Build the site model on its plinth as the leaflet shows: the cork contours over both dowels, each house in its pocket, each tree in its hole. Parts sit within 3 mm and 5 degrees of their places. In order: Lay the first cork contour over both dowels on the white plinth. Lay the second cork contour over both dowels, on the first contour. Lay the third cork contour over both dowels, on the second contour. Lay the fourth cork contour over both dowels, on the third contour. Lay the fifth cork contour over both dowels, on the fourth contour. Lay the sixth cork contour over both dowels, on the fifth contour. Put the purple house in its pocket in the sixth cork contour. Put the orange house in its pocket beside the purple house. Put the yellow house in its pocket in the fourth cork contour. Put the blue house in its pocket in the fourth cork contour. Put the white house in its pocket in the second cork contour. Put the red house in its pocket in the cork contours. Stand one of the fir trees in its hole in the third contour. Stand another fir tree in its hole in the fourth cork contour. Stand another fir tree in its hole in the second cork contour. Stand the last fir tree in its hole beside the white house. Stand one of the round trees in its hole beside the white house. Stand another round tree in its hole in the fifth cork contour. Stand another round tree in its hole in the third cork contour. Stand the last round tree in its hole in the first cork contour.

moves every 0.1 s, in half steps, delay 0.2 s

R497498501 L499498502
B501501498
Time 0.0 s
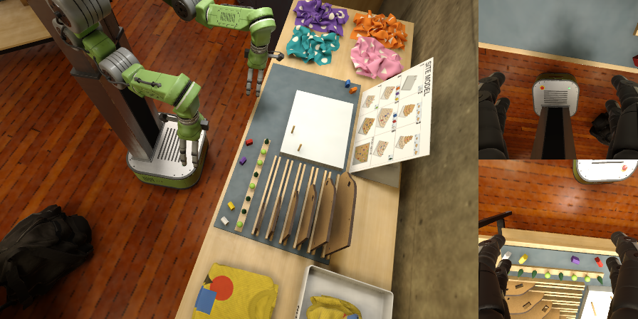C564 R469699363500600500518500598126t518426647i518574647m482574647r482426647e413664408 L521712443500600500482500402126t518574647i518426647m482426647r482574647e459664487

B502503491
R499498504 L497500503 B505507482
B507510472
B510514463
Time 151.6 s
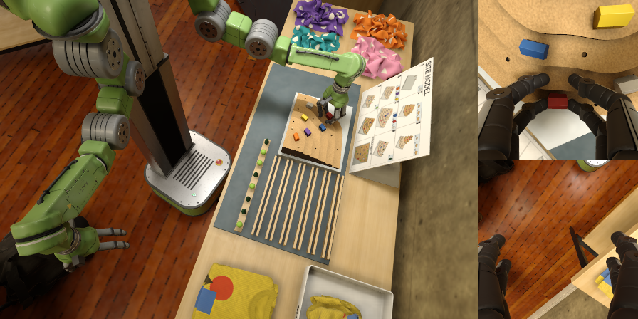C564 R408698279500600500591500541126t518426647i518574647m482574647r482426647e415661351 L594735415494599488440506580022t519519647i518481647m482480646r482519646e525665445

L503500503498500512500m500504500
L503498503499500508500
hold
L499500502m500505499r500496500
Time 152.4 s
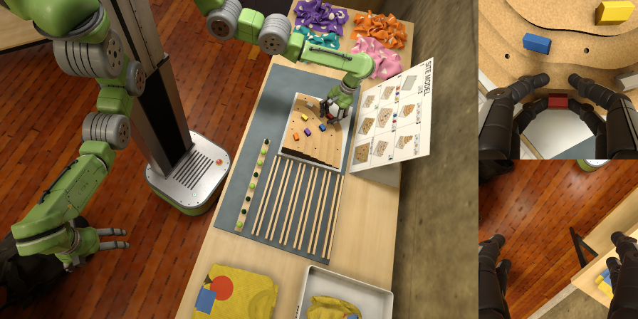C564 R408698279500600500591500541126t518426647i518574647m482574647r482426647e415661351 L596736416484598487439501579022t519519647i518481647m482481647r482520647e532661444

Lm500494499r500506499
Lm500494499r500506499
Lm500495500r500504500
hold
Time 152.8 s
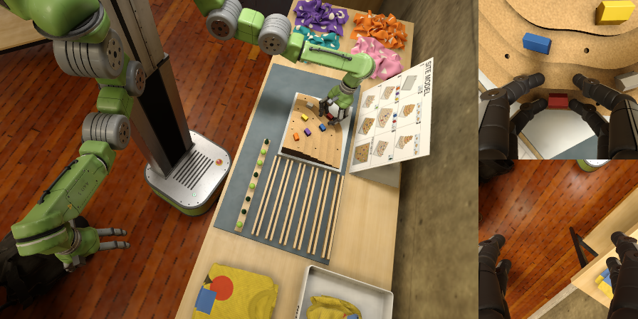C564 R408698279500600500591500541126t518426647i518574647m482574647r482426647e415661351 L596736416484598487439501579036t519526647i518474647m482476646r482524646e532661444

L497496501r500501501
L497492501
L497484501
L492470499500506500500
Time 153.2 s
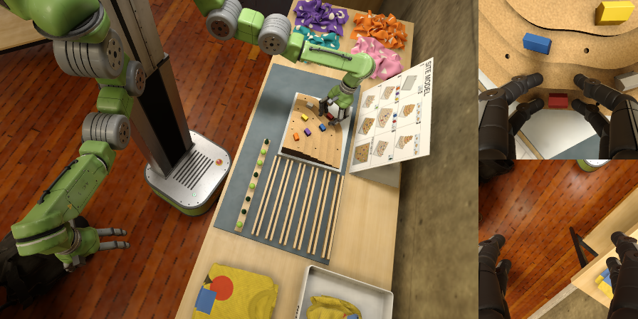C564 R408698279500600500591500541126t518426647i518574647m482574647r482426647e415661351 L596736416484598487439501579037t519526647i518473647m482473646r482527647e532661444

L482458496500516500500
L465450490501534498500
L448448484502550494500
L431454478502566494500
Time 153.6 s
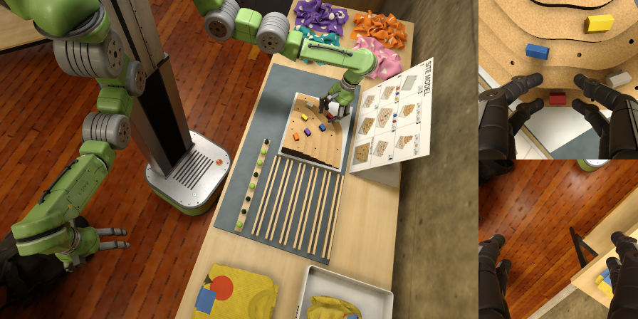C564 R408698279500600500591500541126t518426647i518574647m482574647r482426647e415661351 L592728415484598489449501586037t519526647i518473647m482473646r482527647e528659444

L422464475504576495500
L416478473502580494500
L416490473502582494500
L416502475500582494500
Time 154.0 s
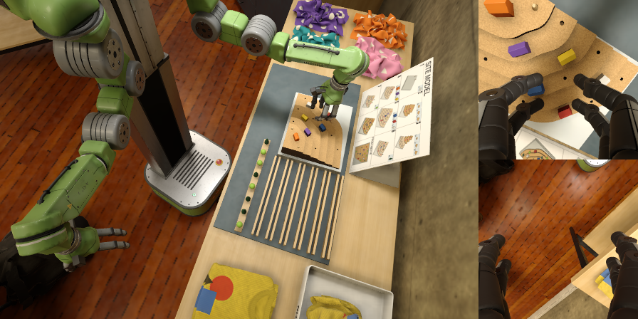C564 R408698279500600500591500541126t518426647i518574647m482574647r482426647e415661351 L578721410487599498497501600037t519526647i518473647m482473646r482527647e515662442

L416506475498582495500
L416510475498582495500
L416510473497582497500
L418510473497580497500
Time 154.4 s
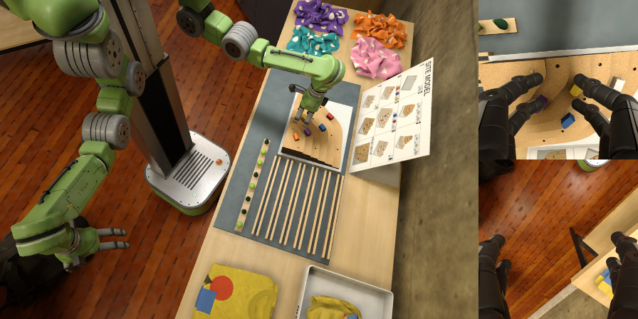C564 R408698279500600500591500541126t518426647i518574647m482574647r482426647e415661351 L561721404493600504553500585037t519526647i518473647m482473646r482527647e500668443

L420510474495580496500
L425512473492580497500
L430516471494576500500
L438530476494564500500
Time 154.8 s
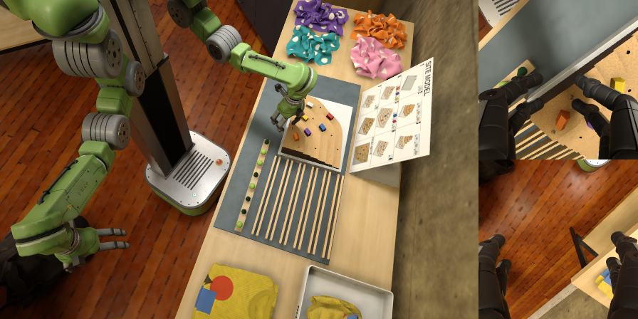C564 R408698279500600500591500541126t518426647i518574647m482574647r482426647e415661351 L544724398499600503591500542037t519526647i518473647m482473646r482527647e488674446

L450548485496550501500
L465560498497530501500
L479560505497516501500
L489544507
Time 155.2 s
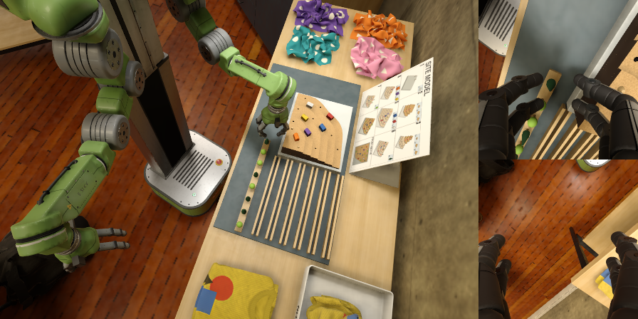C564 R408698279500600500591500541126t518426647i518574647m482574647r482426647e415661351 L534732394500600501600500506037t519526647i518473647m482473646r482527647e482680450

L496526505
L499510504
hold
hold
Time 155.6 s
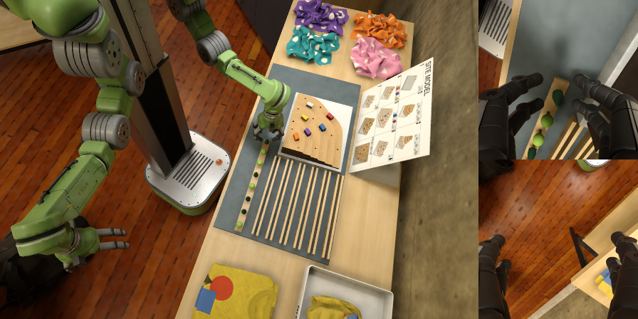C564 R408698279500600500591500541126t518426647i518574647m482574647r482426647e415661351 L532739395499600500600501503037t519526647i518473647m482473646r482527647e480683451

L498508499t500497500i500503500m500502501r500497500
L499516497t500491500i500509500m500507501r500491500
L498520499t500494500i500511500m500511500r500489500
L499518502t500494500i500505500m500506500r500494500
L499514504t500498500i500502500
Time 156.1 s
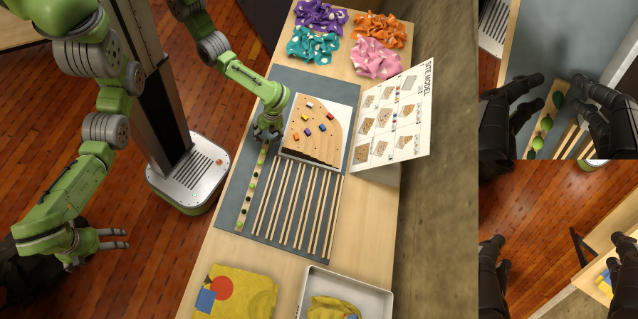C564 R408698279500600500591500541126t518426647i518574647m482574647r482426647e415661351 L532741394499600500600501504026t519521647i518478647m482477647r482522647e481684451

L499508504t500495498i500505498m500505498r500495498
Lt500498500i500502500m500503500r500498500
L499500502t500497499i500504499m500504499r500495499
Lt500495498i500507497m500508497r500491497
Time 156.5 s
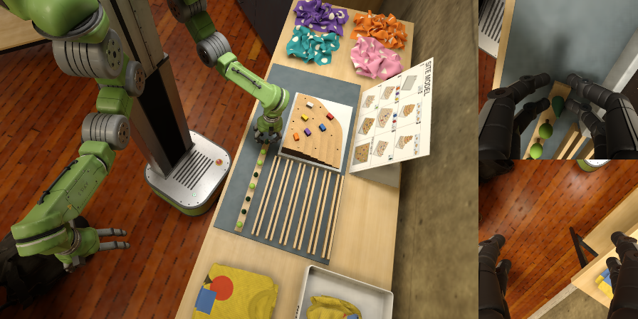C564 R408698279500600500591500541126t518426647i518574647m482574647r482426647e415661351 L532744394499600500600501504015t519516646i518484646m482483646r482516646e480685451

Lt500501500i500500501m500501500r500500501
L499496502t500502501r500501500
L499492502i500496502r500501500
L499488502
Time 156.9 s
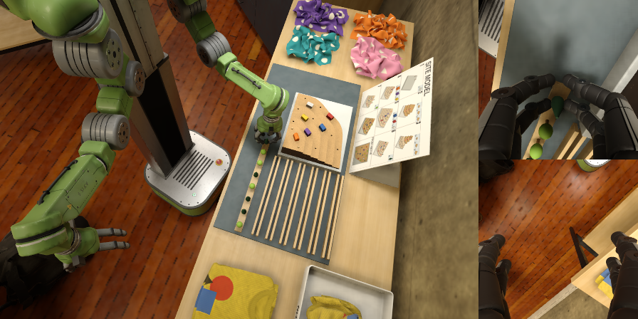C564 R408698279500600500591500541126t518426647i518574647m482574647r482426647e415661351 L532744394499600500600501504010t519514645i518487646m482484646r482515647e480685451

L499486502m500501500
L499484504
L501482504r500499500
L505472504
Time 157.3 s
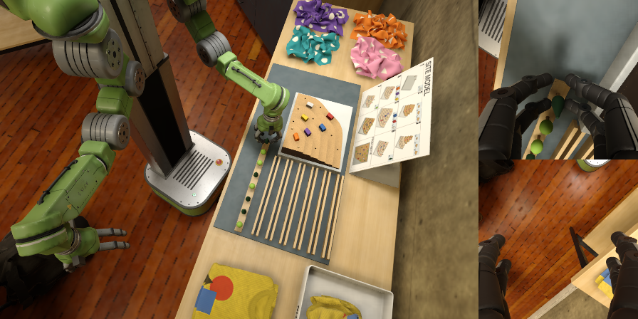C564 R408698279500600500591500541126t518426647i518574647m482574647r482426647e415661351 L532742394499600500600501504015t519515646i518485647m482484647r482516647e480684451

L513460507498502499500
L528442516498506499500
L544430526500510500500
L566428536500514500500m500502500
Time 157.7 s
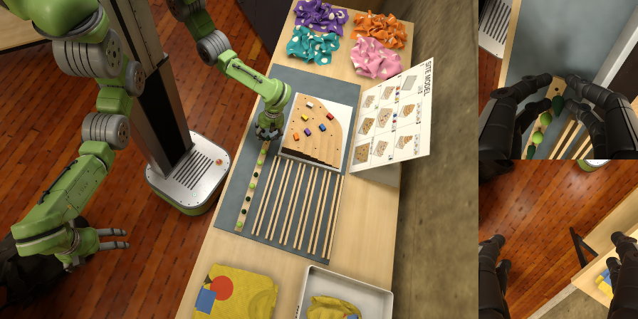C564 R408698279500600500591500541126t518426647i518574647m482574647r482426647e415661351 L534735395500600499600500502015t519515646i518485647m482484647r482516647e482681451

L584432544500516500500r500498499
L597440549500518500500
L602452553500520500500
L603474556500522500500
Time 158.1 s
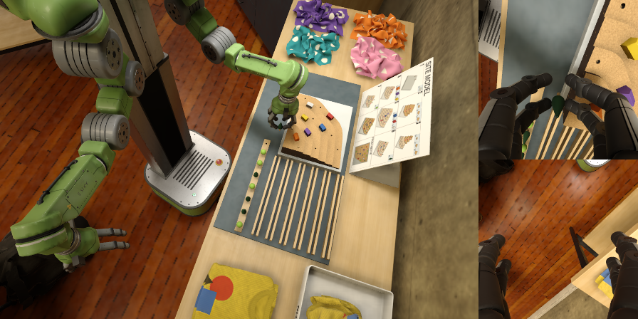C564 R408698279500600500591500541126t518426647i518574647m482574647r482426647e415661351 L549721402500600499600500492015t519515646i518485647m482484647r482516647e491675447

L600494554501522498500m500502499
L592524547501520498500
L579546541501516498500
L559556531501512498500r500498500
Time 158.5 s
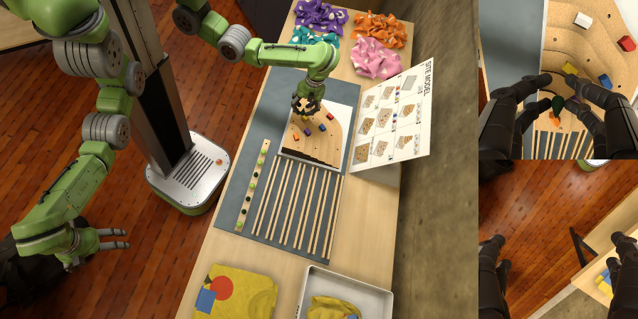C564 R408698279500600500591500541126t518426647i518574647m482574647r482426647e415661351 L570717413499600499597501477015t519515646i518485647m482484647r482516646e505673446

L539550522499508497500
L518536510
L505522504m500501499
hold
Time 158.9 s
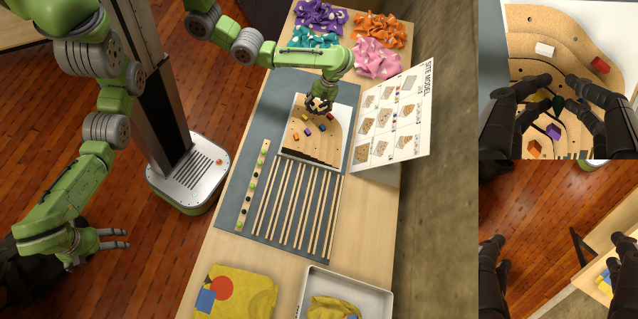C564 R408698279500600500591500541126t518426647i518574647m482574647r482426647e415661351 L581727418498600499595502469015t519515646i518485647m482485647r482516647e511677446

L497502501501500498500
hold
Lr500498499
hold
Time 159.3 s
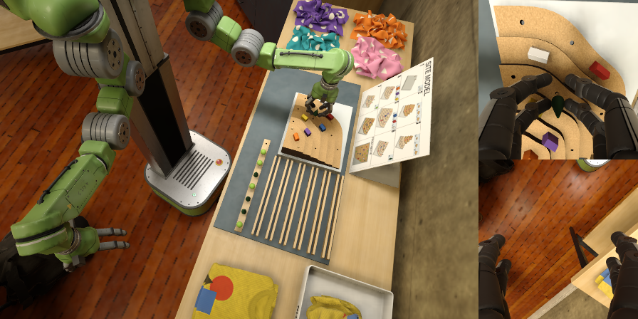C564 R408698279500600500591500541126t518426647i518574647m482574647r482426647e415661351 L582729418499600499595501469015t519515646i518485647m482484646r482516647e511678446

hold
hold
L496500499503500499500
L495502496503500497500m500502500
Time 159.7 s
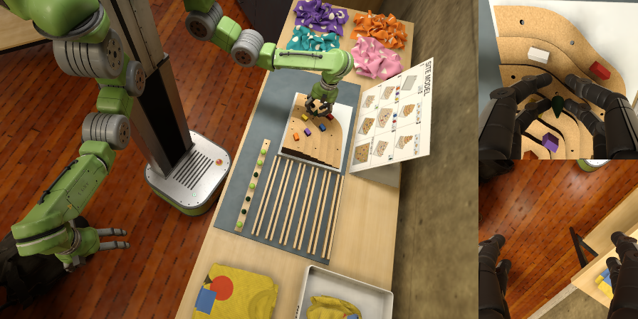C564 R408698279500600500591500541126t518426647i518574647m482574647r482426647e415661351 L582729418499600499595501469015t519515646i518485647m482484646r482515647e511678446

L495506496503500497500
L498506499
L498506499
L498506499
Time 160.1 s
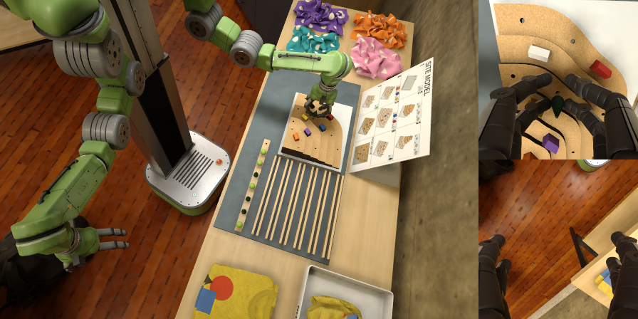C564 R408698279500600500591500541126t518426647i518574647m482574647r482426647e415661351 L581730418501600501595500469015t519515646i518485647m482484647r482515647e510678445

L498504499m500503499
hold
hold
hold
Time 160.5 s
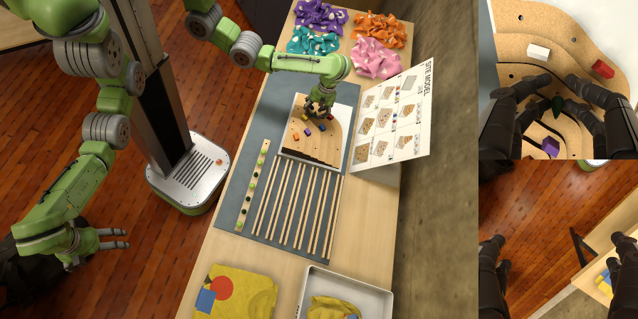C564 R408698279500600500591500541126t518426647i518574647m482574647r482426647e415661351 L581731417501600501595500469015t519515646i518485647m482484647r482515646e510679445

L499496502
L499492502500502500500
L499486502500504500500
L499484502501510503500
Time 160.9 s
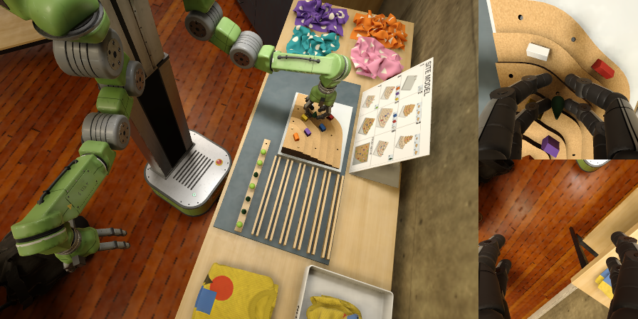C564 R408698279500600500591500541126t518426647i518574647m482574647r482426647e415661351 L581731417501600501595500469015t519515646i518485647m482485647r482515646e510679445

L502486501501518504500
L504490499502528507500
L506498502502530507500
L506504502502528507500
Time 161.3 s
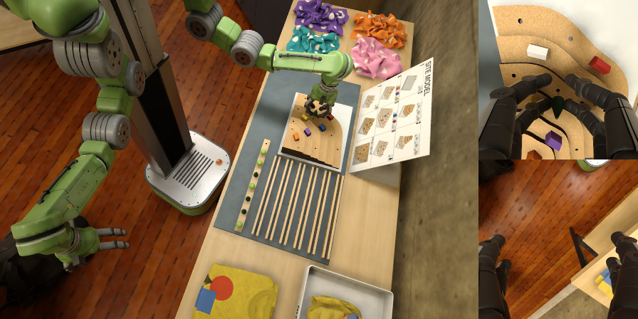C564 R408698279500600500591500541126t518426647i518574647m482574647r482426647e415661351 L581728417499600502592502460015t519515646i518485647m482485647r482515646e512677444

L501508503501518504500
L499508502r500499500
hold
hold
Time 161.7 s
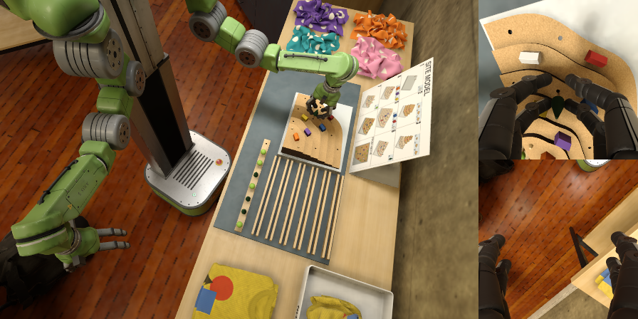C564 R408698279500600500591500541126t518426647i518574647m482574647r482426647e415661351 L582729417495600504584506446015t519515646i518485647m482485647r482515646e514676444

hold
hold
L497502503498500495500m500501499
L497504503496500492500
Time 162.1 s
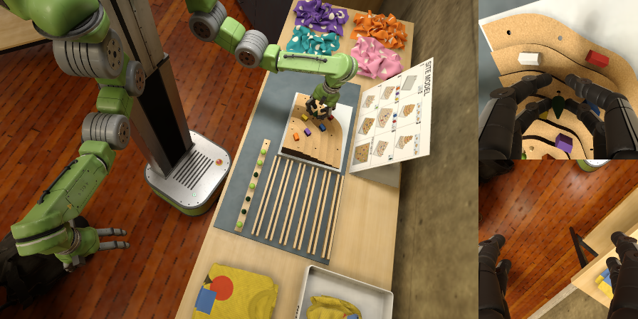C564 R408698279500600500591500541126t518426647i518574647m482574647r482426647e415661351 L582730417495600503584506446015t519515646i518485647m482485646r482516647e514676444

L495504502498500493500m500501500r500498499
L497504501
L496508499
L497508497
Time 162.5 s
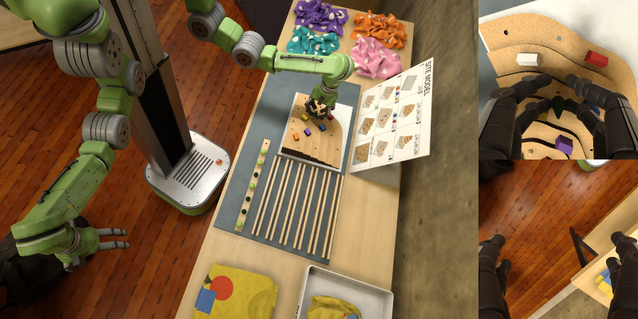C564 R408698279500600500591500541126t518426647i518574647m482574647r482426647e415661351 L582731417500600502584502446015t519515646i518485647m482484647r482515646e511679445

hold
hold
hold
L501502504492500504500
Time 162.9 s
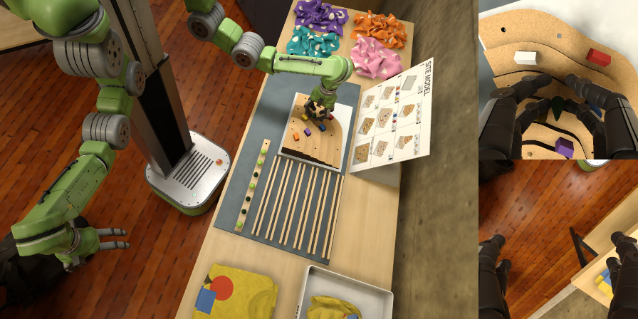C564 R408698279500600500591500541126t518426647i518574647m482574647r482426647e415661351 L582732416499600502584502446015t519515646i518485647m482484647r482515646e511679444

L502506507488500509500
L502508507491500507500
L501506504
Lm500502499r500499500
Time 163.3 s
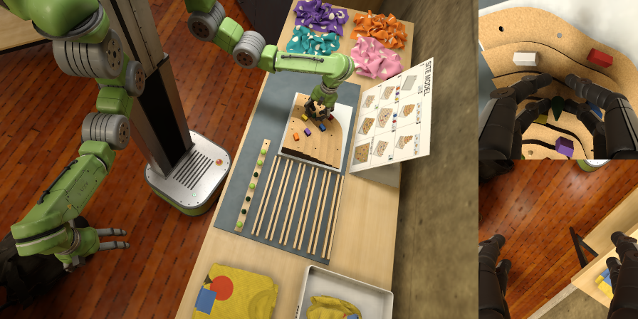C564 R408698279500600500591500541126t518426647i518574647m482574647r482426647e415661351 L582733417495600497584502446015t519515646i518485647m482484647r482515646e513678445

L499500502
hold
hold
Lt500503500i500497500m500498500r500501500
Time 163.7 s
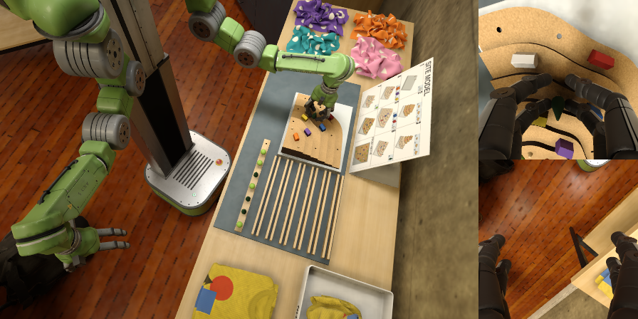C564 R408698279500600500591500541126t518426647i518574647m482574647r482426647e415661351 L582733417495600497584502446015t519515646i518485647m482485646r482516647e513679446

Lt500508500i500492500m500492500r500507500
Lm500491500r500509500
Lm500494500r500507500
Lr500503500
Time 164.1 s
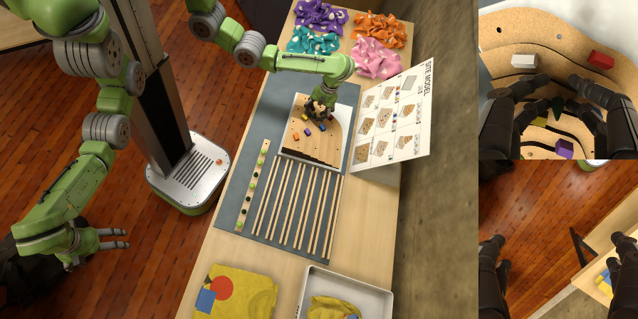C564 R408698279500600500591500541126t518426647i518574647m482574647r482426647e415661351 L582733417495600497584502446027t519522646i518479647m482479646r482521647e513679446

hold
L497498501
L497492501
L497482501
L499466502
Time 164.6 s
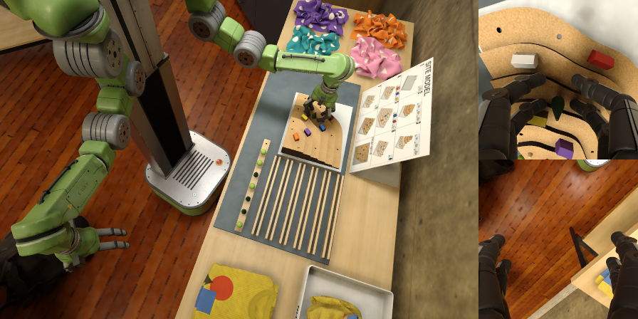C564 R408698279500600500591500541126t518426647i518574647m482574647r482426647e415661351 L582733417495600497584502446031t519523646i518477647m482477646r482524647e513679446

L500452500
L499446502
L497448501
L499460502
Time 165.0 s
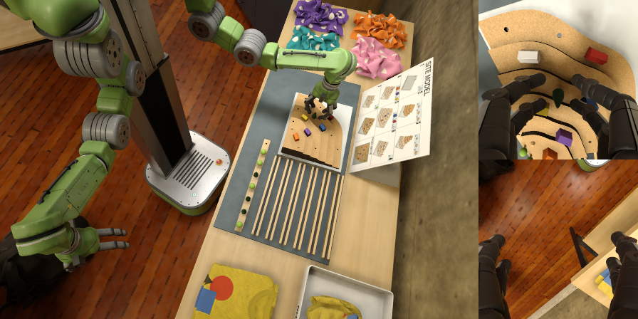C564 R408698279500600500591500541126t518426647i518574647m482574647r482426647e415661351 L582726417496600497584502446031t519523646i518477647m482477646r482524647e513675445

L499474502
L499488502
hold
hold
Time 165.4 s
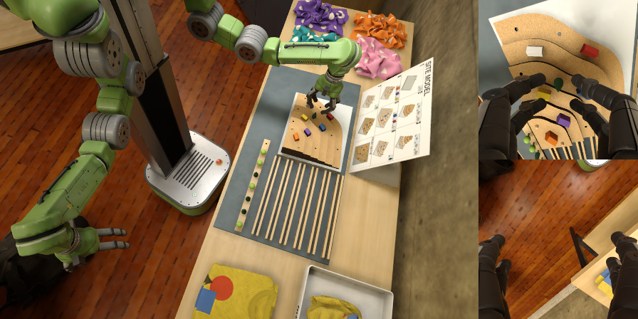C564 R408698279500600500591500541126t518426647i518574647m482574647r482426647e415661351 L582719417495600497584502446031t519523646i518477647m482477646r482524647e514672445

L499498502 B501496500
B505485501
B510470502
B513459502
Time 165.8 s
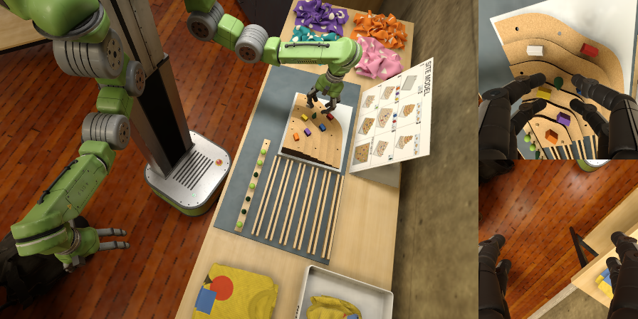C564 R408697278500600500591500541126t518426647i518574647m482574647r482426647e414661349 L582719416495600496584502446031t519523646i518477647m482477646r482524647e513672443

B514456502
B513461502
B509473501
hold
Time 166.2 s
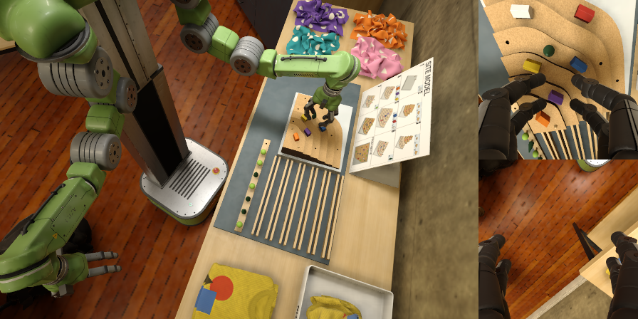C564 R404699258500600501591500541126t518426647i518574647m482574647r482426647e410661332 L576718397495600497584502446031t519523646i518477647m482477646r482524647e509672426

hold
L503502522496500501500
L501500509
hold
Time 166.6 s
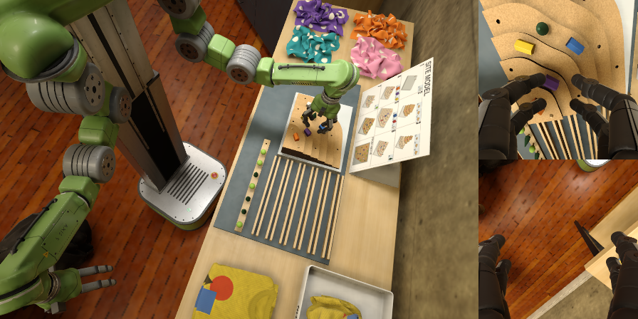C564 R404697258500600500591500541126t518426647i518574647m482574647r482426647e409661330 L576719397495600496584502446031t519523646i518477647m482477646r482524647e508672424

hold
hold
hold
hold
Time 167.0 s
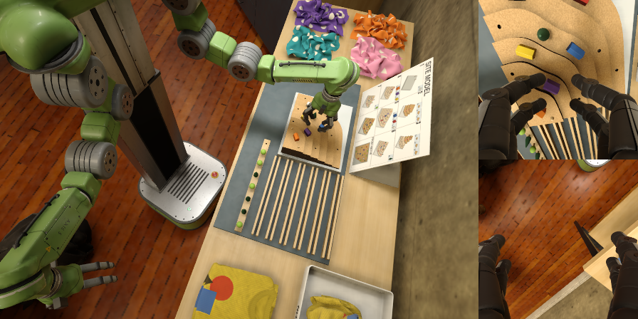C564 R403699256500600500591500541126t518426647i518574647m482574647r482426647e409661329 L576718395495600496584502446031t519523646i518477647m482477646r482524647e508672424

hold
L497498503500494500500t500501500i500499500m500498500r500501500
L491494495500486500500t500503500i500497500m500497500r500503500
L481494483500470500500
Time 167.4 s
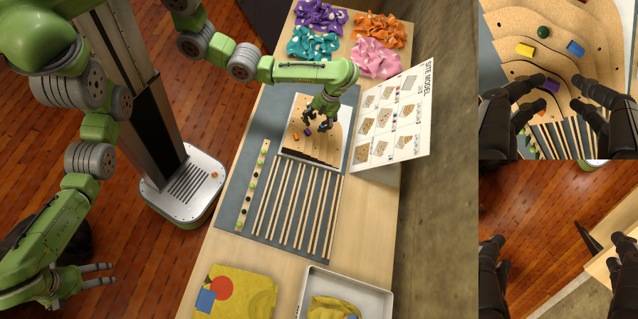C564 R403698257500600500591500541126t518426647i518574647m482574647r482426647e409661329 L576718396495600496585502447031t519524646i518477647m482476646r482524647e508672424

L470494477500454500500
L459498471502436501500
L454500467502422501500
R499498504 L451502466503416499500
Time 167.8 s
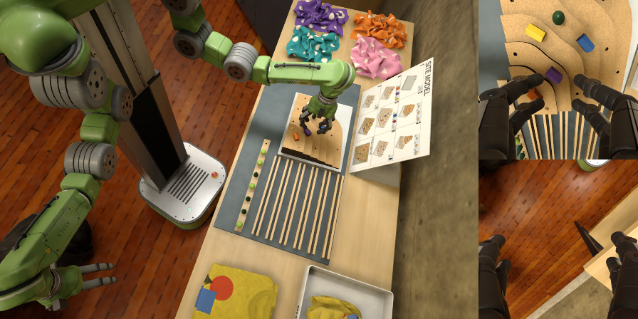C564 R403698257500600500591500541126t518426647i518574647m482574647r482426647e409661329 L571717391497600495597502476036t519526646i518474647m482474646r482527647e503671424

L451504464500416500500
L451508464500416500500
L451512464500416500500
L451512464502416501500
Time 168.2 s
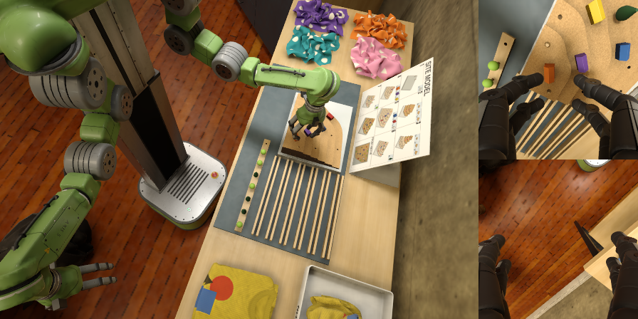C564 R403698257500600500591500541126t518426647i518574647m482574647r482426647e409661329 L561718384500600496594501535037t519526646i518474647m482474646r482527647e494671423

L451514464501416503500
L451514464501416503500
L451514464499416502500
L452514462499416502500
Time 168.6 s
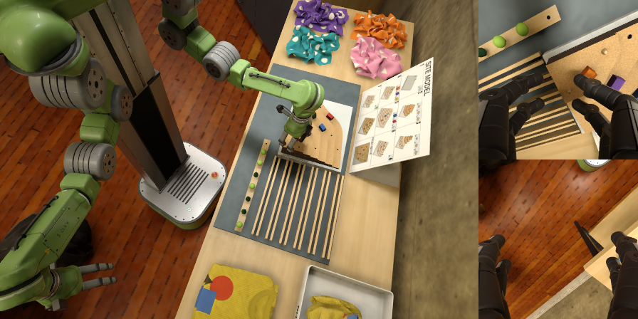C564 R403698257500600500591500541126t518426647i518574647m482574647r482426647e409661329 L551721376502600498558500582037t519526646i518474647m482474646r482527647e488669423

L451514464499416502500
L451514464499416502500e486500493
L451514464499416502500e488510492
L453518464499416502500e489506490
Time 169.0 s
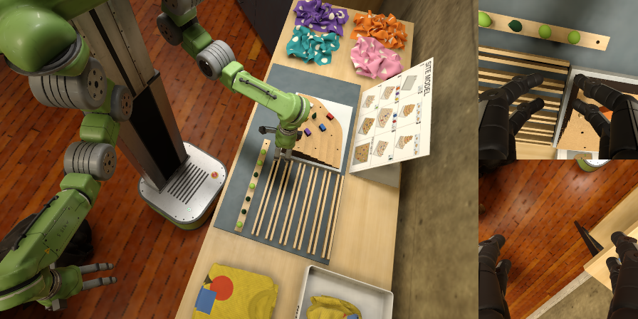C564 R403698257500600500591500541126t518426647i518574647m482574647r482426647e409661329 L541724368502600499501501600037t519526646i518474647m482474646r482527647e484668422

L453518464499416502500e491498490
L453522464499416502500
L451526464499416502500e491502488
L453526464497418501500e491508490
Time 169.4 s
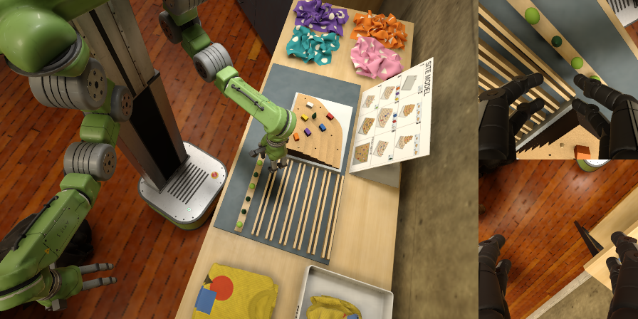C564 R403698257500600500591500541126t518426647i518574647m482574647r482426647e409661329 L531729360501600501444500583037t519526646i518474647m482474646r482527647e481668419

L456526468497422501500e493508491
L464526475497436501500e494504492
L472526482497452501500e496504492
L484522490497472501500e498504495
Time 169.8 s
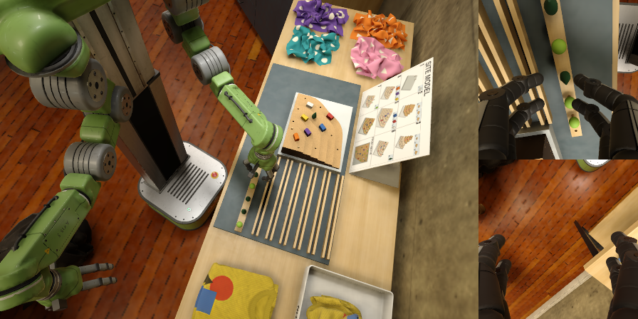C564 R403698257500600500591500541126t518426647i518574647m482574647r482426647e409661329 L522734353500600501410500543037t519526646i518474647m482474646r482527647e480669417

L492514497e499504497
L497506501500498500500e500502500
Le500502500
hold
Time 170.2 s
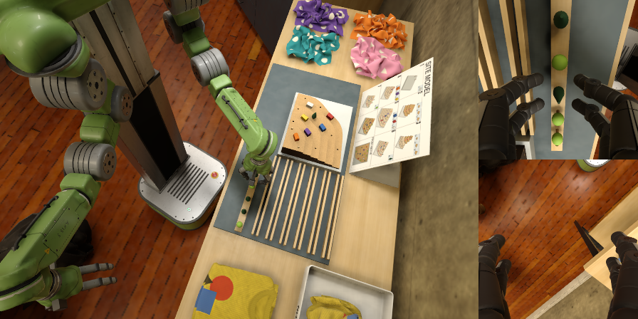C564 R403698257500600500591500541126t518426647i518574647m482574647r482426647e409661329 L520738351500600500405500531037t519526646i518474647m482474646r482527647e479670417

hold
L499510502t500498500i500503500m500502500r500497500
L498520499497500501500t500492500i500509500m500508500r500491500
L498526499t500499500i500503499m500502500r500497499
L500522500t500495499i500508498m500507499r500492498
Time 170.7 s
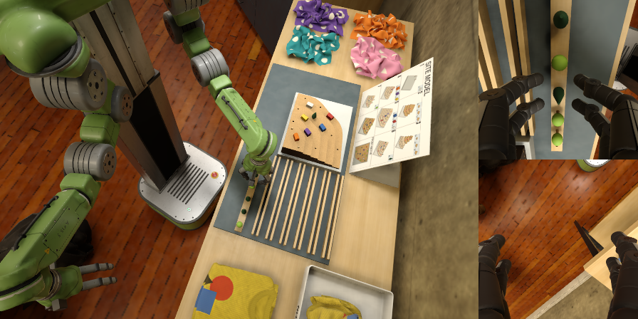C564 R403698257500600500591500541126t518426647i518574647m482574647r482426647e409661329 L520739351500600501405500531034t519525646i518475647m482475646r482525647e480671416

L499516502t500497500i500504500m500503500r500496500
L499510504m500504501
Lt500497501i500502501m500503501r500497501
L499500502t500499500i500502500m500502500r500498500
